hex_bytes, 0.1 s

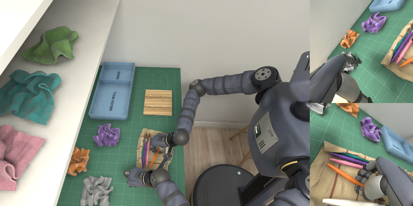R 16 1043 523, -1 100 0, -90 0 44, 7, tips 15 34 124, 24 57 125, 6 57 125, -9 41 61, -21 40 56. L -64 965 341, 0 100 0, 89 0 -46, 96, tips 15 12 123, 24 -106 124, 7 -106 125, -10 -40 66, -21 -39 60. Base. Camera 1840, 0 78 63, 100 0 0

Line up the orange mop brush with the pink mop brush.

8008007D9800800800FFF800800800800800800800800800800800800800800800800800800800800800000800800800800800800800800800800800800800800800800800800
